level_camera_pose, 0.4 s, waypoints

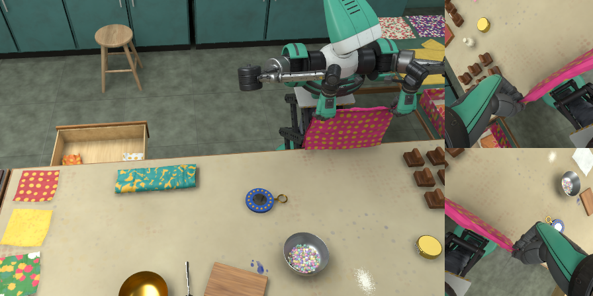R 427 1150 1214, -6 81 58, 8 58 -81, 0, tips 15 38 126, 21 51 126, 4 47 125, -13 47 122, -28 49 109. L 717 1156 1245, -5 81 58, -9 -58 81, 0, tips 15 -38 125, 21 -50 125, 4 -48 126, -13 -47 122, -28 -49 109. Base. Camera 2270, 1 75 66, 100 -1 0
R607787554494581558508558419000t500500500i500500500m500500500r500500500l500500500 L679789561495581558491442581000t500500500i500500500m500500500r500500500l500500500 B500500500

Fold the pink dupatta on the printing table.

R607793546494580559508559420000t501516495i499493497m500497498r500501500l500501500 L680795554495581559492441580000t502486495i500506498m501504498
